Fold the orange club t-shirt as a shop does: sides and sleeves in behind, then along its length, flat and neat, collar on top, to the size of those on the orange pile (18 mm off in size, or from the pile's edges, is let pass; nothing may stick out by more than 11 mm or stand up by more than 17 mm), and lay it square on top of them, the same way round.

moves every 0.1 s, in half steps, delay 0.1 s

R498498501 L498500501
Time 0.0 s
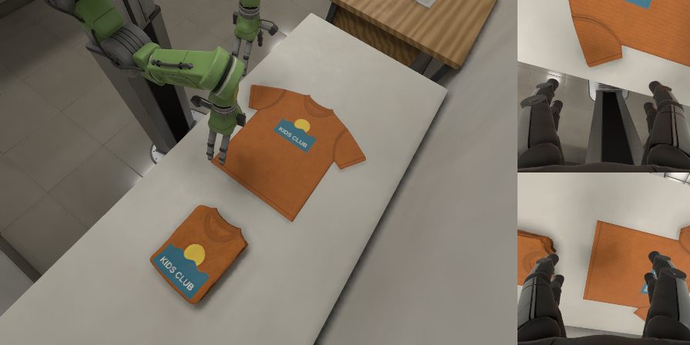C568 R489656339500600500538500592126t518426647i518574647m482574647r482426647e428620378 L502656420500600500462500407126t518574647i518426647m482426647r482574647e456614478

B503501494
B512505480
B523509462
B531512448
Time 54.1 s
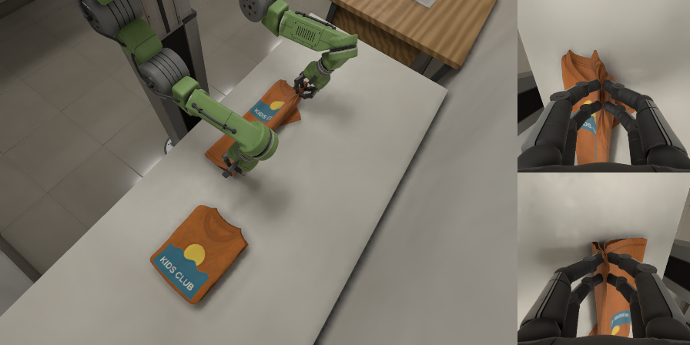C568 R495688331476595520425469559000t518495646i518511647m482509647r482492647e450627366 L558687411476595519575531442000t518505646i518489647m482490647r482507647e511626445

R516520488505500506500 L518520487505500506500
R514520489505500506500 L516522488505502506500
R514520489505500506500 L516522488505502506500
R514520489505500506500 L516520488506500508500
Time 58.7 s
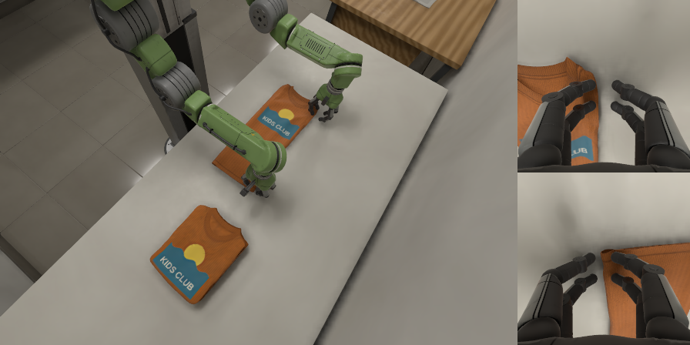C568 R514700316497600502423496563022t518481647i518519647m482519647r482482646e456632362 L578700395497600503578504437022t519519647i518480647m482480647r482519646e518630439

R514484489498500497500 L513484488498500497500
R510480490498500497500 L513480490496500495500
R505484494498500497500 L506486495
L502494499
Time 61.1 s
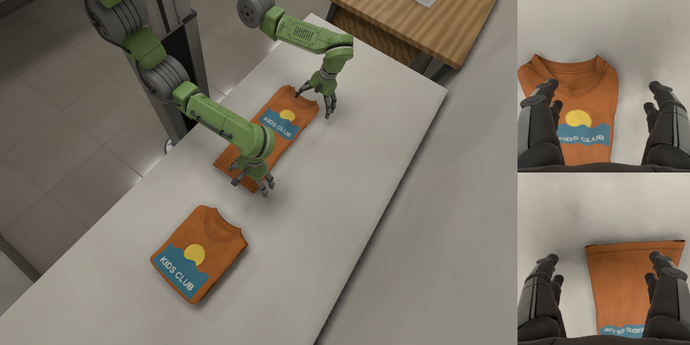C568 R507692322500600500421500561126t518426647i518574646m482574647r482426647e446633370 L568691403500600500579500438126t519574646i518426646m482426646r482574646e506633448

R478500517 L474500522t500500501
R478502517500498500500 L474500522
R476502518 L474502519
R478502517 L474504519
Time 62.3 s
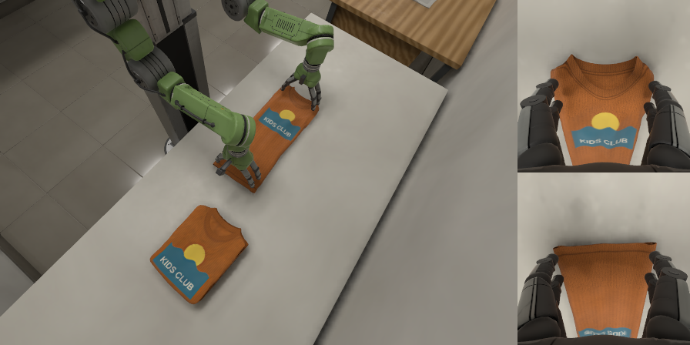C568 R496694330500600500420500560126t518426647i518574646m482574647r482426647e436635378 L557694412500600500580500440126t519574647i518426646m482426646r482574646e494634457

hold
Lt500508496i500494497m500494497r500506497
Li500493497m500493497r500507497
hold
Li500497499m500497499r500503499
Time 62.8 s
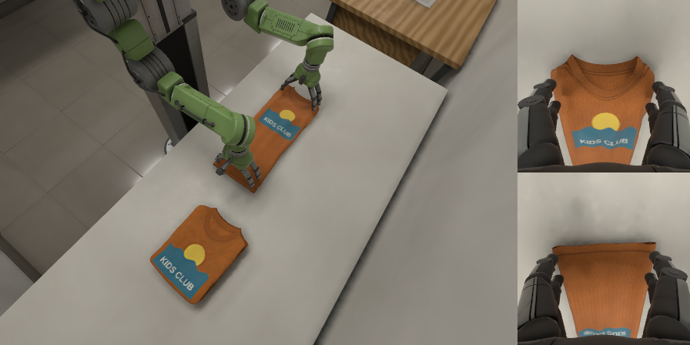C568 R496694330500600500420500560126t518426647i518574646m482574647r482426647e436635378 L557694412500600500580500440126t519581643i518421644m482421644r482579644e494634457

hold
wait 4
Rt500493497i500507497m500507497r500493497
hold
Rt500495497
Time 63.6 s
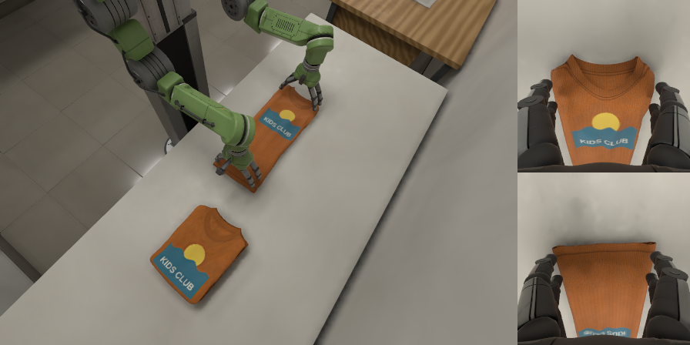C568 R496694330500600500420500560126t518420645i518579644m482579645r482421645e436635378 L557694412500600500580500440126t519582643i518419644m482419643r482581643e494634457

hold
hold
hold
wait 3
R497502500 L498502501
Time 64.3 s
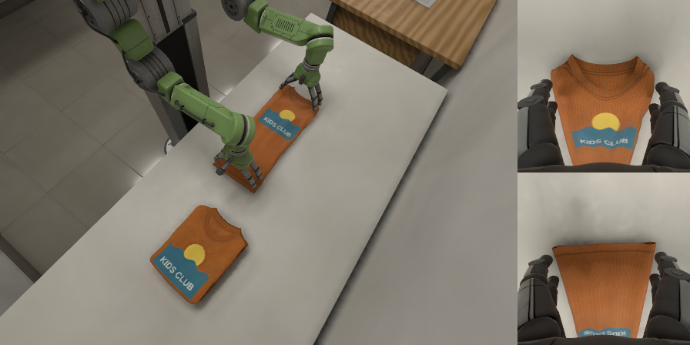C568 R496694330500600500420500560126t518419643i518581644m482581644r482419644e436635378 L557694412500600500580500440126t519582643i518419644m482419643r482581643e494634457

R497506500 L498506501
R497510502 L498512501
R498514501 L498514501
R498516501 L497516502
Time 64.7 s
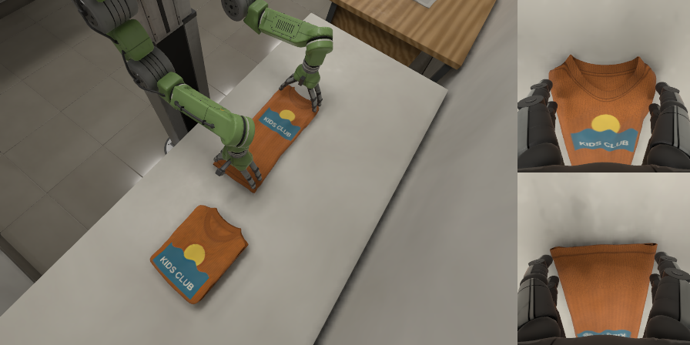C568 R496696330500600500420500560126t518419643i518581644m482581644r482419644e435635378 L557696412500600500580500440126t519582643i518419644m482419643r482581643e494635457

R498516501 L498516501
R497518502 L498518501500498500500
R498518501 L498518501
R497514500 L498516501
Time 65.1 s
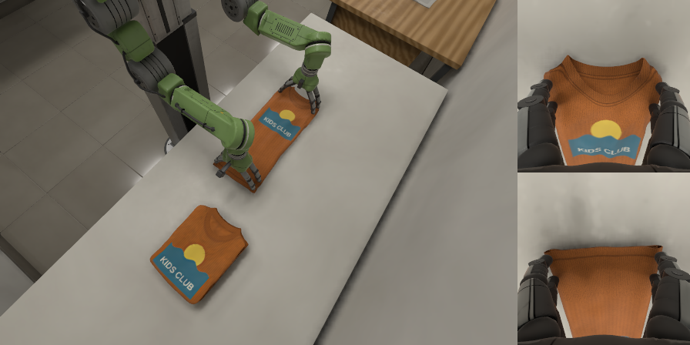C568 R496700330500600500420500560126t518419643i518581644m482581644r482419644e435636378 L557700412499600500580501440126t519582643i518419644m482419643r482581643e494635457

R498510501 L500510500
R498506501 L498506501
hold
hold
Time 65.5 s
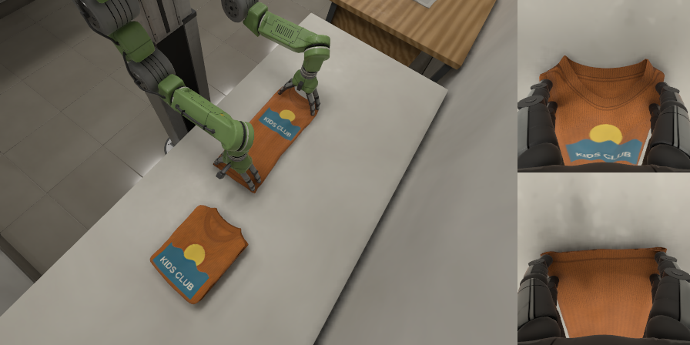C568 R496702330500600500420500560126t518419643i518581644m482581644r482419644e435636378 L557701412500600500580500440126t519582643i518419644m482419643r482581643e494636457

hold
L498500501
R500502500 L498502501
R498504501 L498504501
hold
R498502501 L498502501
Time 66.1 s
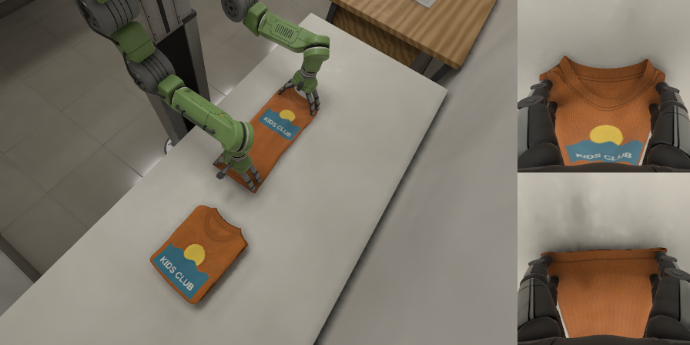C568 R496702330500600500420500560126t518419643i518581643m482581644r482419644e435636378 L557702412500600500580500440126t519582643i518419643m482419643r482581643e494636457

R500504500 L498502501
L498504501
R498502501
hold
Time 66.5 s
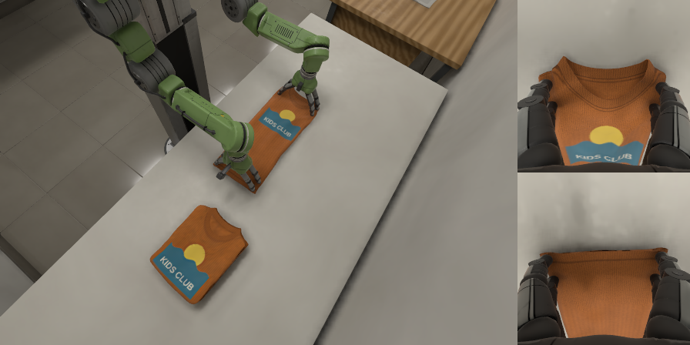C568 R496703330500600500420500560126t518419643i518582643m482581643r482419644e435636378 L557702412500600500580500440126t519582643i518419643m482419643r482582643e494636457

R498502501
R498502501
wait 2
R498496501 L499494498
R500488503 L497488500
R502480506 L495482496
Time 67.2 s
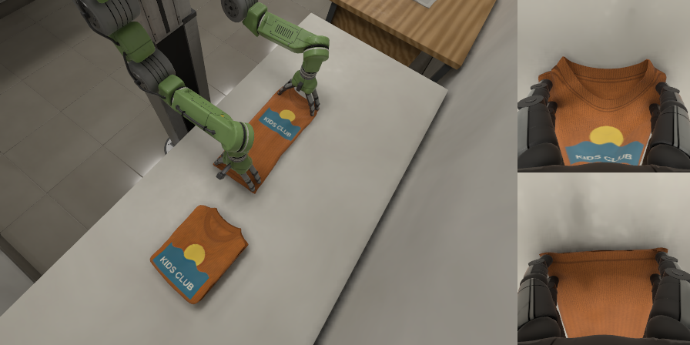C568 R496702330500600500420500560126t518419643i518582643m482581643r482419644e435636378 L557702411500600500580500441126t519582643i518419643m482419643r482582643e494636457

R504476509 L492478493
R507478512 L490478490
R508482517 L488480487
R513486520 L484486482
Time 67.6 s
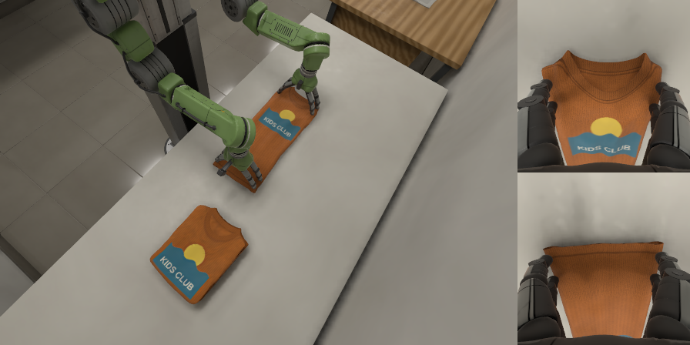C568 R497698332500600500420500560126t518419643i518581643m482581643r482419644e435635378 L555698410500600500580500440126t519582643i518419643m482419643r482581643e494635457

R512490519502500499500 L485492484500502500500
L493496490
R501498504
hold
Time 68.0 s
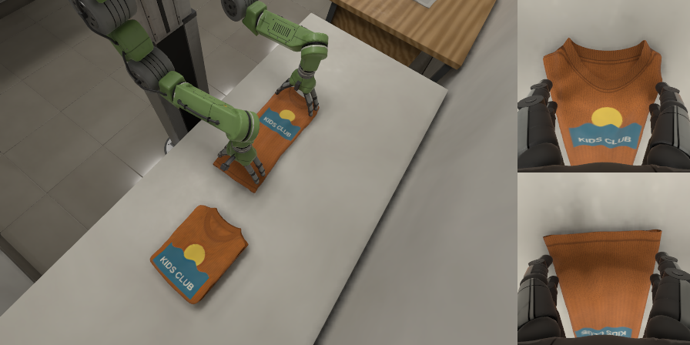C568 R499696335500600500420500560126t518419643i518581643m482581643r482419644e435635378 L553696407500600500580500440126t519582643i518419643m482419643r482581643e494635457

hold
Rt500503502i500493503m500493503r500506503 Lt500496502i500507503m500507503r500493503
R498496501500502500500t500513503i500486503m500486503r500513503 L498496501500502500500t500486504i500513503m500514503r500486503
R500494503500506500500t500518503i500482503m500482503r500518503 L498494501500506500500t500481503i500518502m500518502r500482502
